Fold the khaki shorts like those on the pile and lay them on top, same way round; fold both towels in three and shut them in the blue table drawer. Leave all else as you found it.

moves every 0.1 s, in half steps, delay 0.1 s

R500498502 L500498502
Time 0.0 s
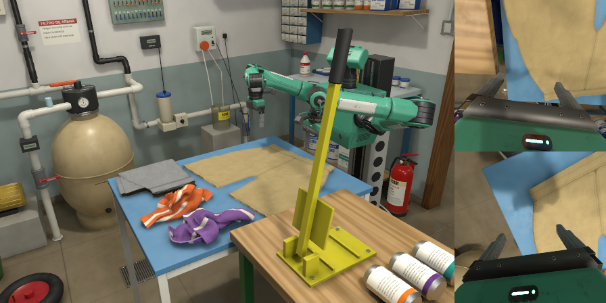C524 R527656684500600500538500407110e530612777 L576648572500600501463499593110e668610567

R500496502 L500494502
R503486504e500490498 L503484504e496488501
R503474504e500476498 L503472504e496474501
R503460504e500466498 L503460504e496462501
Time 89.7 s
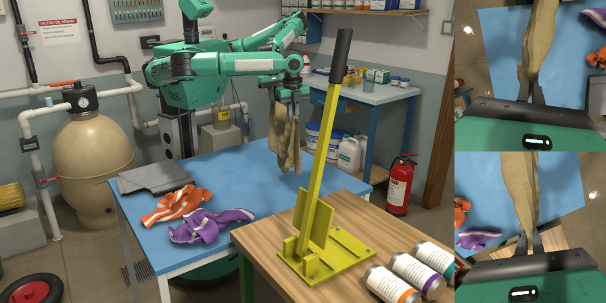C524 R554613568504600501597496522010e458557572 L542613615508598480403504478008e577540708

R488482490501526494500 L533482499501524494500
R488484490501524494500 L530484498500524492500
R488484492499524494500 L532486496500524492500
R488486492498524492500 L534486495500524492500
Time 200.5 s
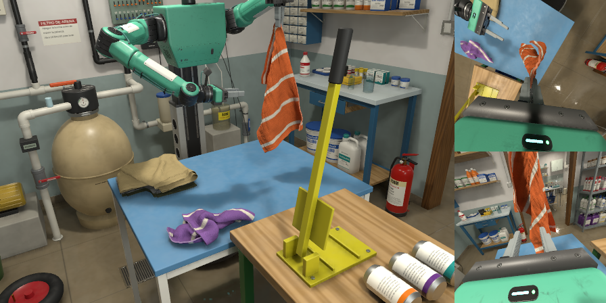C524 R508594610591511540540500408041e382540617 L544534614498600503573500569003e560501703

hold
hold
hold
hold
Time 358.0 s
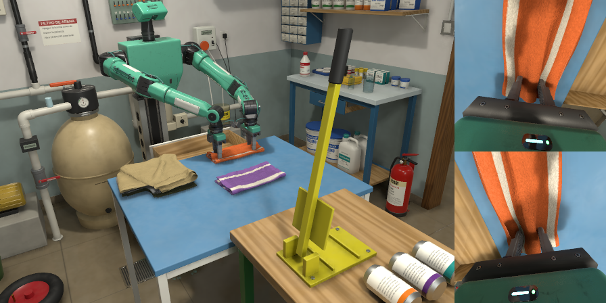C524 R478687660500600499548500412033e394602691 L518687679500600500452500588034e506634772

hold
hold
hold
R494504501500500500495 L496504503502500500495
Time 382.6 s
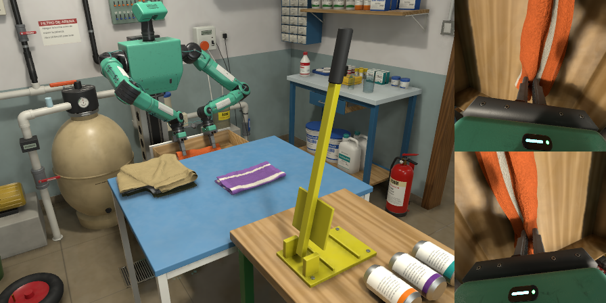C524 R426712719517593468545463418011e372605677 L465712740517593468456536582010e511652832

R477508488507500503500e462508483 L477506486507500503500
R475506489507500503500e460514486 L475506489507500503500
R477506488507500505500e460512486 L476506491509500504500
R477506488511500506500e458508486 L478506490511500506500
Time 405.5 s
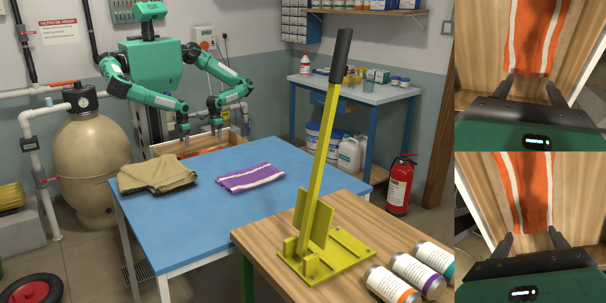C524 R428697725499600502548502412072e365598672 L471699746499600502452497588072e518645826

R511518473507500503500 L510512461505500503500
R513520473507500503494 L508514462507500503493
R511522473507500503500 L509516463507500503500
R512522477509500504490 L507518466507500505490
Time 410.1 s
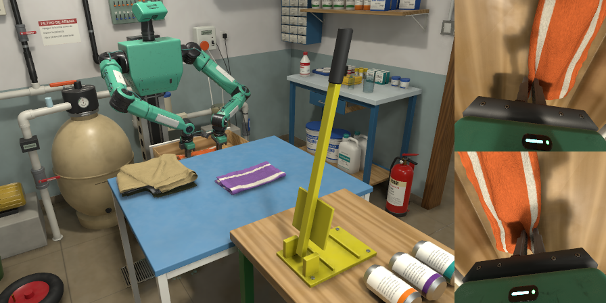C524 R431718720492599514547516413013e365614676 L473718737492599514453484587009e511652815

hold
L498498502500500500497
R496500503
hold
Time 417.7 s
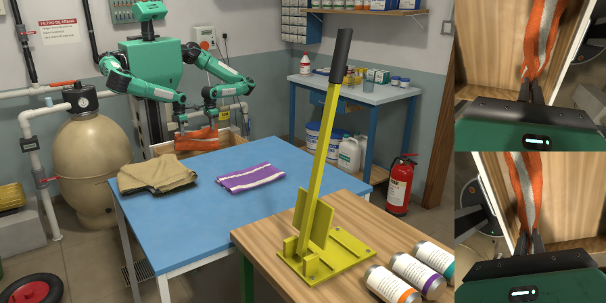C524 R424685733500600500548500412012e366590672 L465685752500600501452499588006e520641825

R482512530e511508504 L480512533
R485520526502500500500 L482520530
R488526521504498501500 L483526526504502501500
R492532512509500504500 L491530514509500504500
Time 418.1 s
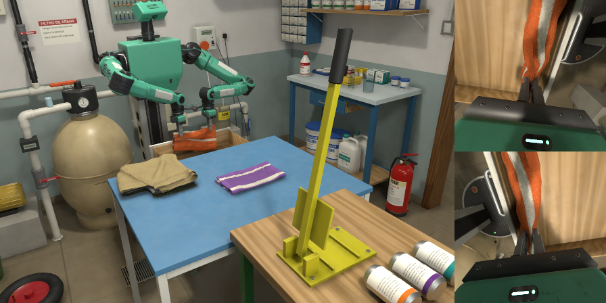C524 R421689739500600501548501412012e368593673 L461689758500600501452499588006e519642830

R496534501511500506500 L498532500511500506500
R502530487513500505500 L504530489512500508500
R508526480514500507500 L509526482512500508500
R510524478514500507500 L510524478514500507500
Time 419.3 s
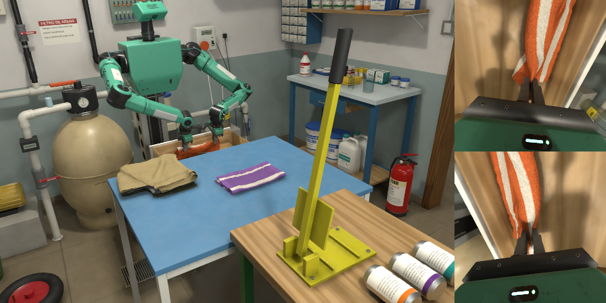C524 R427707728484594529545533417012e363609673 L467706747484594529455467583006e514649817

R511520475516500507500 L511520475516500507500
R511520475516500509500 L511518475516500509500
R510518478516500509500 L512518477516500509500e490498453
R510518478518500511500 L512518477518500511500e495488446
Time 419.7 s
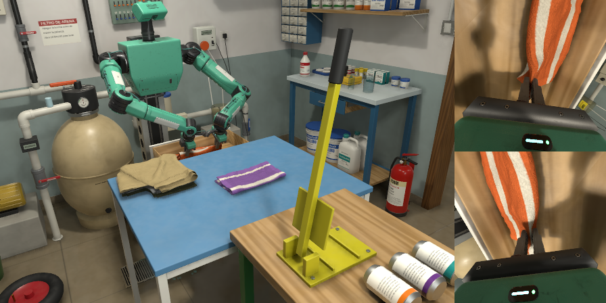C524 R430711722478589540543546422012e363616675 L470711742478589540458454578006e511650809

R510516480518500511500 L510516480518498511500e491490447
R505512487516500507500 L507510484516498507500e492494459
R502504491511500504500 L503504493509500504500e494494469
R499500496 L500500498504500501500
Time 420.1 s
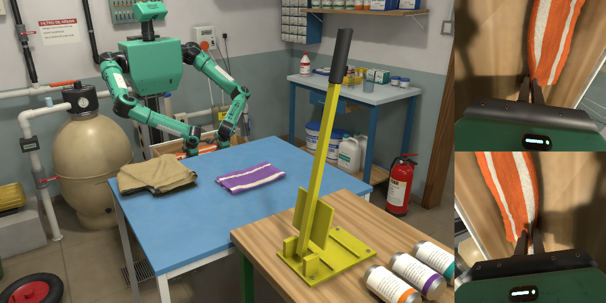C524 R432715718473582550540557428012e366622679 L472714738472582551461442572006e510649799

L498498500
R498500502500500502500
hold
hold
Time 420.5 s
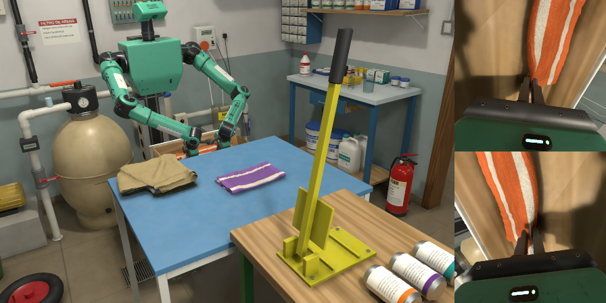C524 R432715718472581552539559429011e366623680 L472714737472581551461442571006e510648798

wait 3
R498500500500500500490 L498500500500500500508
R498502500500500500510 L498502500500500500510
R498502500 L498502500500502500506
R498502500 L498502500500502500504
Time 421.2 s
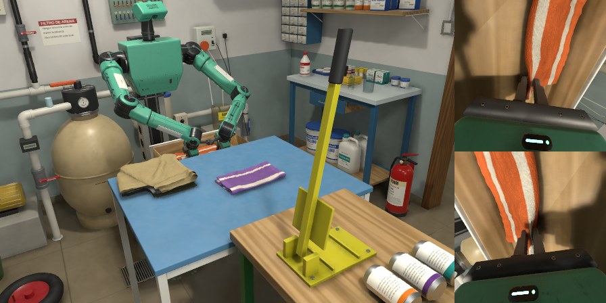C524 R432715718472581551539559429021e367624680 L472715737472581551461442571016e509648798

R498502500500500500497 L500500500500500500500
R498500500
hold
R500498498500500498506 L500498498500500500505
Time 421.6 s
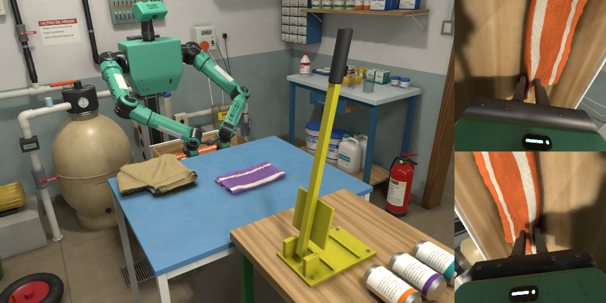C524 R432716718471581552539559429019e367624680 L473715737472581552461441571020e509648797

R505492487498500498500 L505494487498500498500
R513486473495500497510 L513486473495500497504
R516480468491500494500 L516480468491500494500
R514476471486500493506 L515474472486500493506
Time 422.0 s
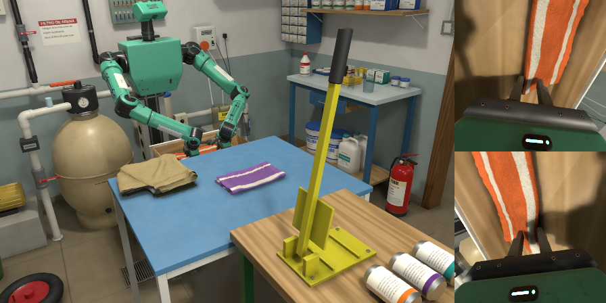C524 R434714715473582550539557428029e368623680 L474714734473582550461443572029e509647796

R510470478482500489500 L508468480482500489500
R507464482477500488505 L505466487479500488506
R505462487477500486500 L502462491477500486500
R504460491477500486506 L503460493475500487505
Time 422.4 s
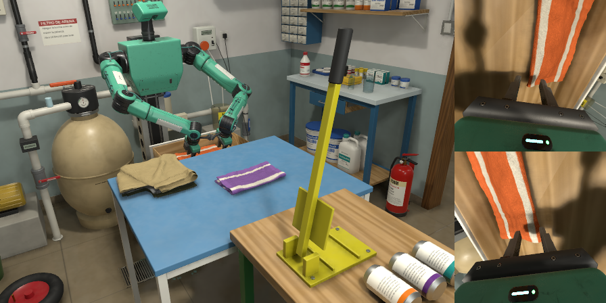C524 R437708709480591537544542420040e365612675 L477707729480590538457457579041e513643799

R502464498477500488500e495448485 L499462496475500489500
R498466502475500489506 L496466503477500488506
R494466509477500486500 L492468512477500486500
R489464517477500486506 L488466519477500486506
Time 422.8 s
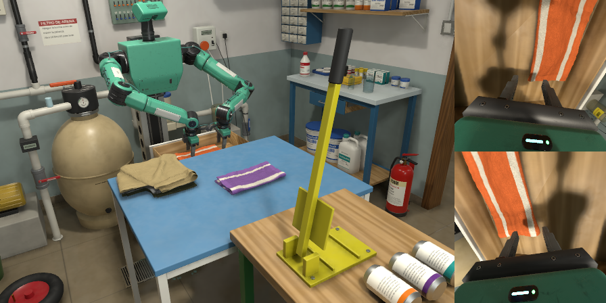C524 R437701708487597523547526415052e365604673 L477701729488597523454474585052e517641804

R486464523477500486500 L485464526477500486500
R485466526477500488500 L483466528477500488500
R488470523482500491500 L484472524482502491500
R491480516489500494500 L489480517489502494500
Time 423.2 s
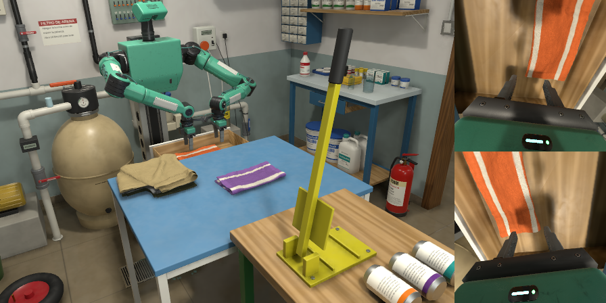C524 R434693713498600504548504412058e364592671 L474693734498600503452496588058e521638814

R493490507 L493490507495500497500
R496496503498500498503 L496496503500500498503
R498498500 L496498501500500500500
R498498500500500500500
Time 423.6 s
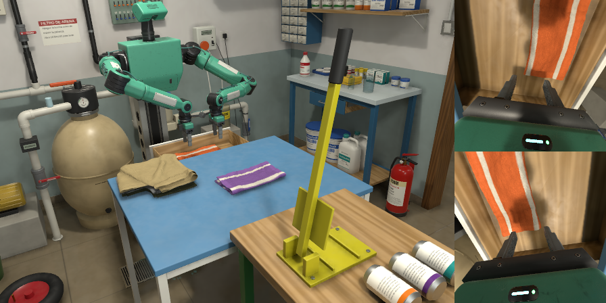C524 R434691715501600500548500412061e364591671 L473691736500600500453500588061e521638816

L498498502
hold
hold
hold
R498492500 L502502508497500505500
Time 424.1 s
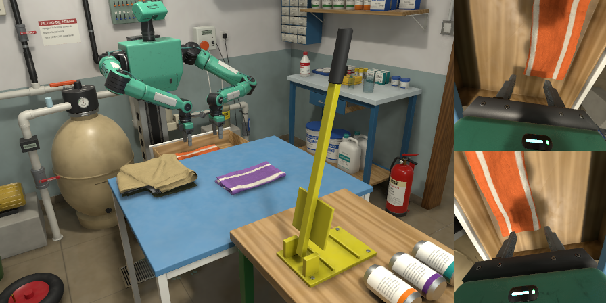C524 R434691715500600500548500412061e364591671 L473691736500600500452500588061e521638816

R500484498 L507504515494500511500
R499474496 L513508522491500518500
R501468496 L513510526488500523500
R501466496 L514512530486500523500
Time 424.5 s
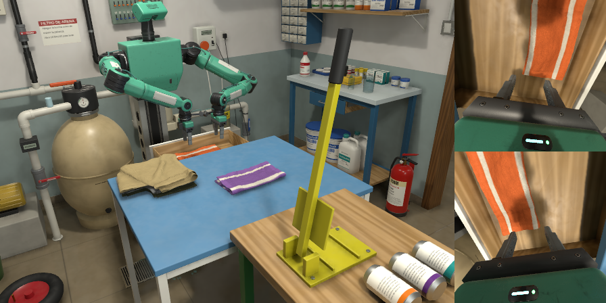C524 R434688714500600500548500412061e364589671 L475692738492600496452500588061e523636823

R501466496 L516510529486500523500
R501466494e496476499 L516510529487500525500
R501466494 L514510530487500525500e508466562
R501466494 L514508530487500525500
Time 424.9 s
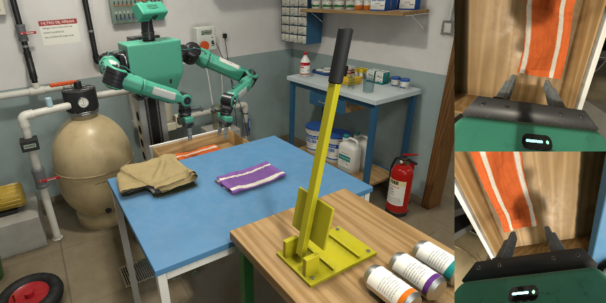C524 R435681713500600500548500412061e362583670 L479696745472595485452500588061e526629842

R501466494 L514506528486500523500
R499474496 L511508522489500518500
R500480498 L509504514492500512500
L504500507495500507500
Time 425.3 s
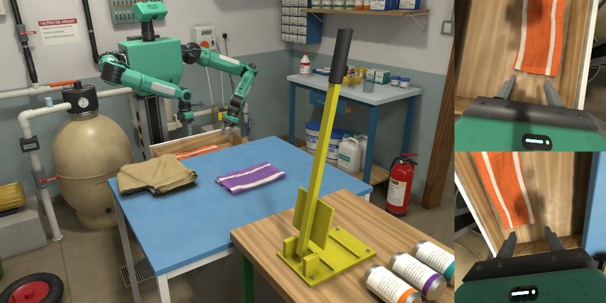C524 R435675712500600500548500412061e361580670 L482697750459588478452500588061e526624850

hold
hold
R488496492498500500497 L487484495502500491497
R478492480496500499494 L476470484505500485494
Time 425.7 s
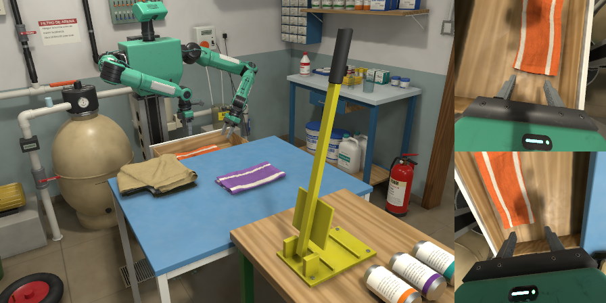C524 R436674711500600500548500412061e361579670 L483697751456587476452500588061e526623852

R467490470495500497500 L465454470506500478500
R464490462495500495497 L457446460507500472497
R464490462493500495500 L454444452506498470500
R468490462493500497500 L452448446507498472500
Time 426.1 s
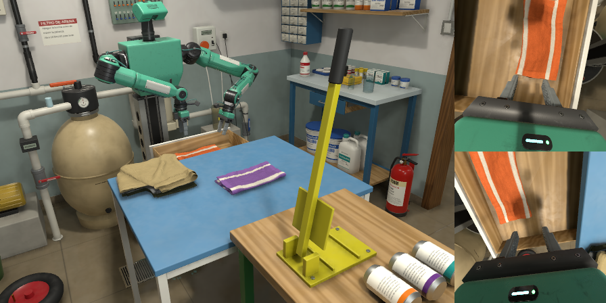C524 R429672704503600496548495412052e351576668 L475687744472594480453505588052e526629838

R470492465493500497500 L455452442507498474500
R473494467493500497500 L459456437505498476500
R473494469493500497500 L460460433503498477500
R478494472493500497500 L461464430502498479500
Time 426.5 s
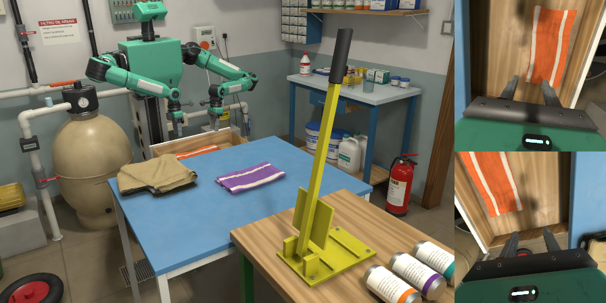C524 R423671697505600491548490413052e344574666 L466678731491598484453510587052e522636813

R480496473495500497500 L465466428502498481500
R483496475495500497500e475492497 L467468429503498483500
R486496480495500497500e484492499 L474476442502498487500
R490498490 L481484459500498490500
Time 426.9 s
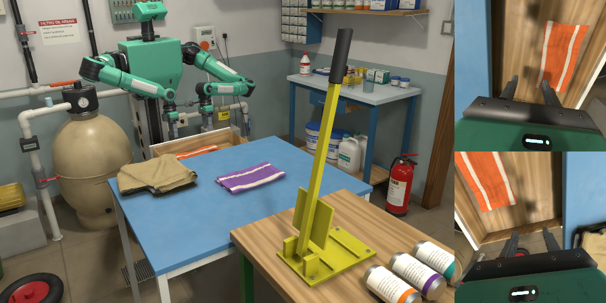C524 R420670691507599488548486413052e339573666 L460672717503599486453514587052e517637795

R495498497 L490492482
hold
L500498502500500500500
hold
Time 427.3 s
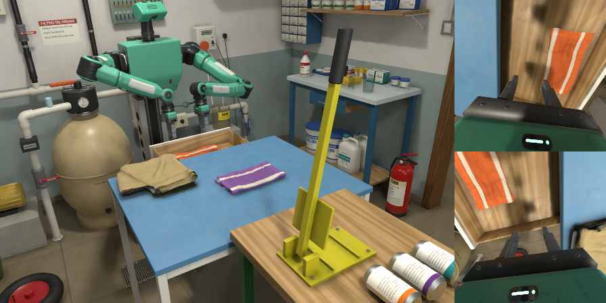C524 R419670689507599487548485413052e338573666 L457670712508599486453516587052e514636787

B501500500
L498500502 B506502500
B516506499
B528510498
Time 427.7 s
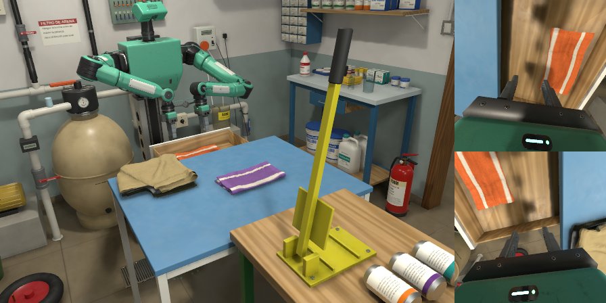C524 R420670689508599487548485413052e340573664 L458670711508599486453516587052e516636785

B538513497
B546515497
B550517497
B551517497
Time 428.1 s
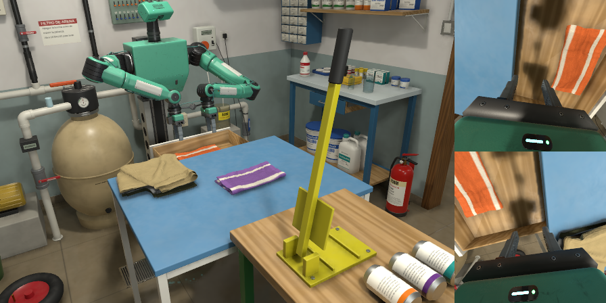C524 R431670678507599487547485413052e349573655 L470670700508599486454516587052e526636775

B549517497
B544515497
B537513497
B528509498
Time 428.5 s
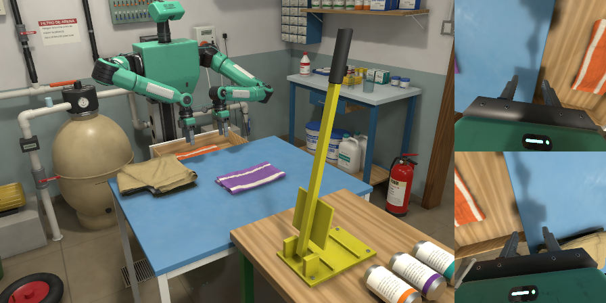C524 R446670663507599487546485413052e364573640 L485670684507599486454516588052e543636759

B516505499
hold
hold
hold
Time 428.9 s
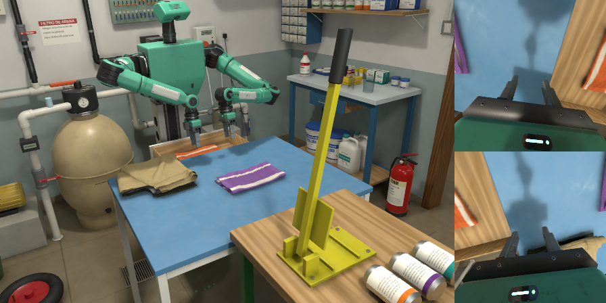C524 R452670657507599487546485412052e370572635 L491670678507599486455515588052e549636753

hold
hold
hold
hold
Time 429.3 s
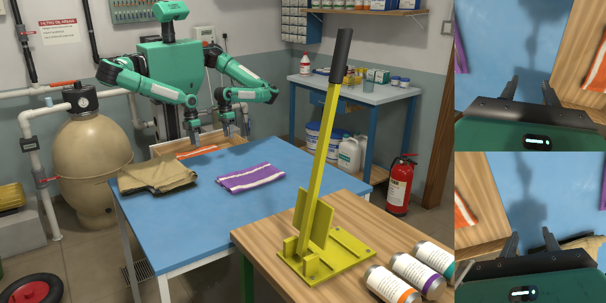C524 R452670657507599487546485412052e370573635 L491670678507599486455516588052e548636753

hold
R509496486 L512496487
R524496469 L526496468
R541496451 L541496449
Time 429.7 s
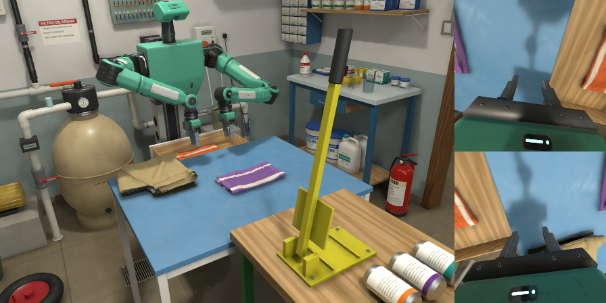C524 R452670656507599487546485412052e370573635 L491670677508599486455516588052e549636752

R549494439500498500500 L549494439500498500500
R552494434 L554492434
R550494435e533510503 L554494436
R550494433e538512505 L552494434
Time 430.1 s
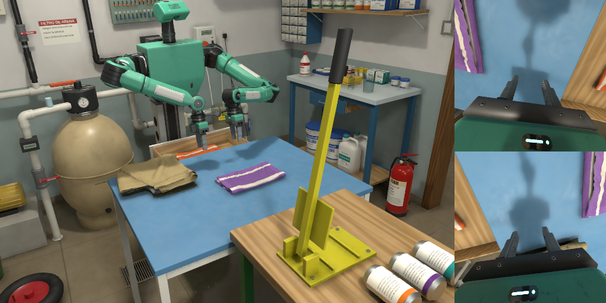C524 R462669643507599487547485413052e375575635 L502669665507599487454515587052e548632748

R549496429498498498500e538516505 L552496432498498500500
R545498430 L547498429
R542498428 L543500430500498500500
R540502425 L539502429
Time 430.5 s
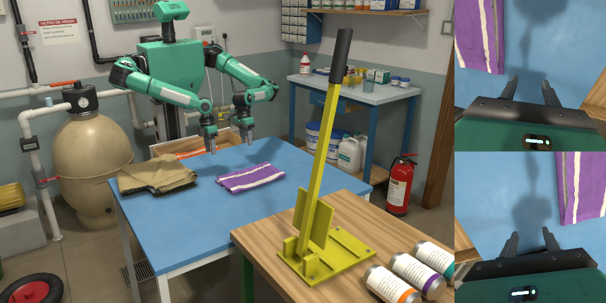C524 R474669626507599487547485413052e385579636 L514669648507599486453515587052e545628739

R540506425 L539506431
R538514427 L539512431
R537516431 L536516436
R528516445 L526516448
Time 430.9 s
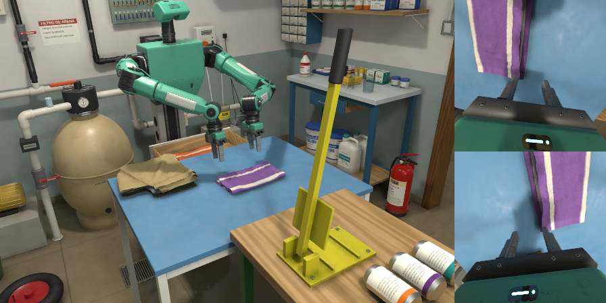C524 R484671610507599487547485413052e394586639 L523671632507599487452515587052e539624729

R519514463 L516514466
R509506484 L507506486
R502500498 L502498498
hold
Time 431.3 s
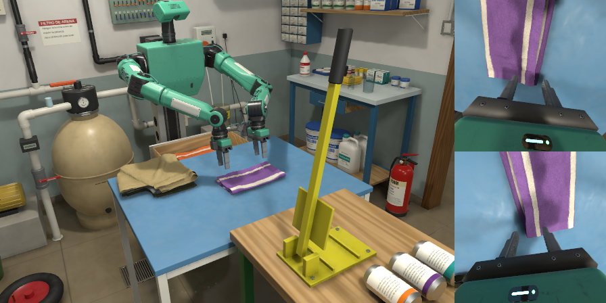C524 R487674603507599487547485413052e399590641 L526674626507599487453515587052e536623726

hold
hold
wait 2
L499498504
hold
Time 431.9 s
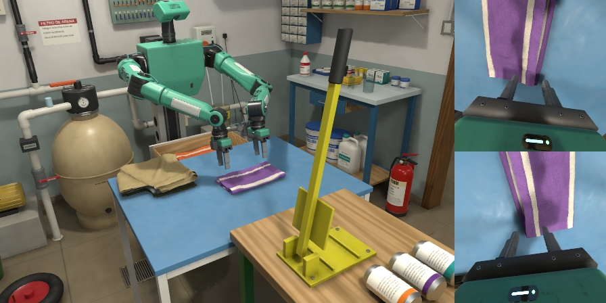C524 R487674603508599486547484413052e399590641 L526674625507599486453516587052e536623726

hold
hold
R496508501 L498508500
R496520501 L498520500
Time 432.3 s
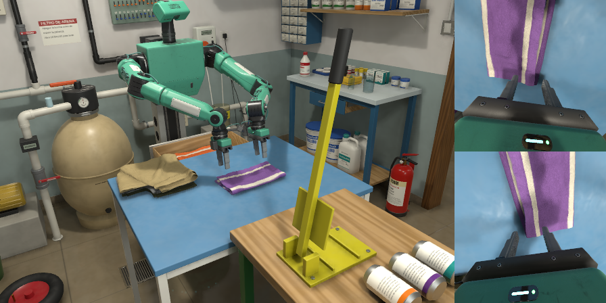C524 R487674603508599486547484413052e399590641 L526674626507599486452516587052e536623726

R498532498 L496532501
R498540498 L496538501
R498542500 L496544501
R498540502 L498540502
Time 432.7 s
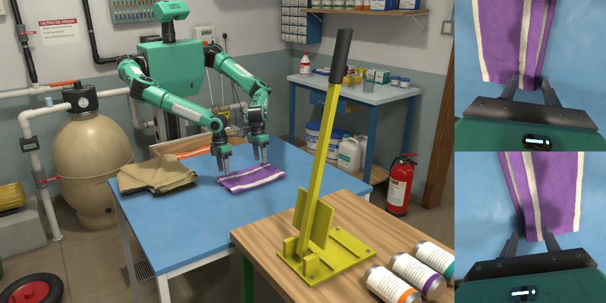C524 R487682602508599486547484413052e400594641 L526682625507599486452515587052e534626726

R498526502 L498524502
R498510502 L500510502
R498506502 L498506502
R496510501 L498510502
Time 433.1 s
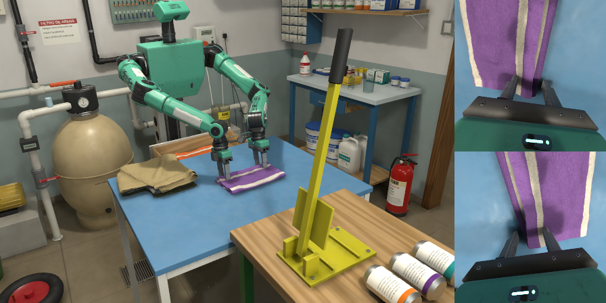C524 R487687602508599486547484413052e401598642 L526687625507599486452516587052e533629726

R496508501 L498508502
R498502502
hold
hold
R500500498500500500493 L500500498500500498493
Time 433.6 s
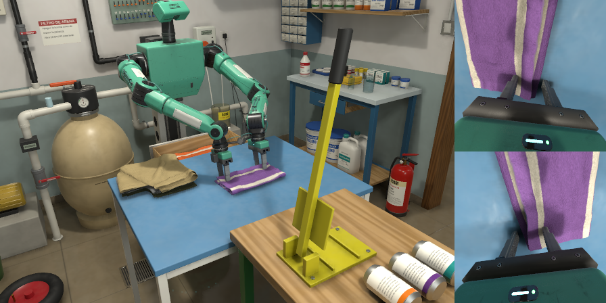C524 R487688602508599486547484413052e401599643 L526688625507599486452516586052e532629726

R501498496 L501500496
R503498495498500498500 L503500495500500500493
R503500495498500498493 L503500495498500500500
R501500494498500498500 L503500495498500498493
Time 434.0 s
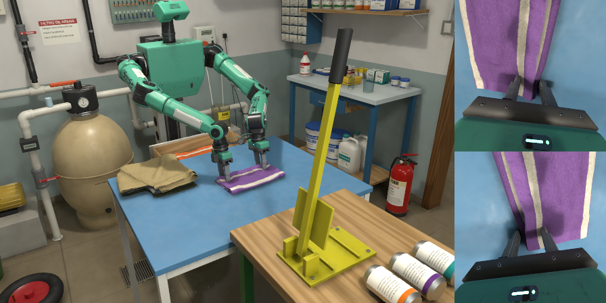C524 R488688601509598485547483414039e402599643 L526688624508599485453517586040e532629726

R501500494496500499493 L503500493495500497500
R503500493496500499500 L503502493496500499493
R503500493495500497493 L503502495496500499500
R503500493495500497500 L503502495498500498493
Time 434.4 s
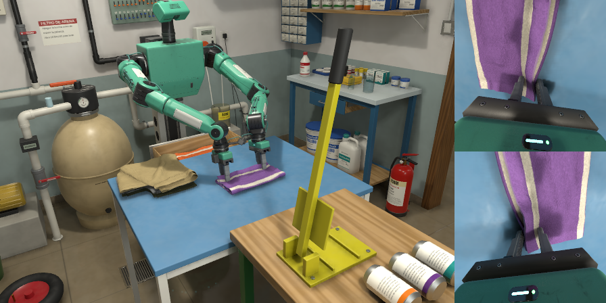C524 R489688600510598482547480414025e403599643 L527688623509598482453520586026e532629726

R501500494496500499493 L503502495497500496500
R501500494 L503502495497500496493
R499502496498500498493 L504502497498500498500
R499500496498500498500 L502502498498500500494
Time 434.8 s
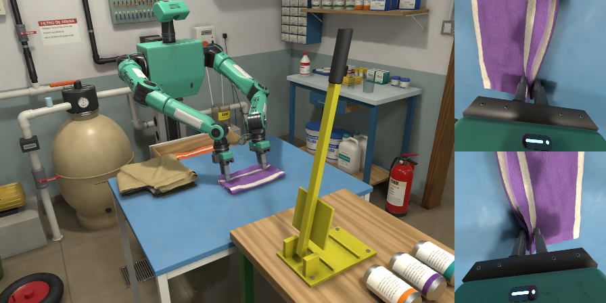C524 R489688598511597480547477415018e403599643 L528688621511597480453523585015e532629726

R500500498498500498495
hold
R498502500500500500497 L500502502500500498500
L500502502500500498495
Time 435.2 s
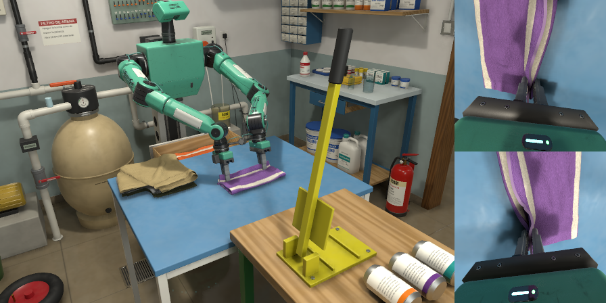C524 R490688598512597479546476415009e403599643 L528688621511597479453524585013e532629726

R498502500500500500497
R498502500498500500504
hold
R498494498 L500496502500500500496
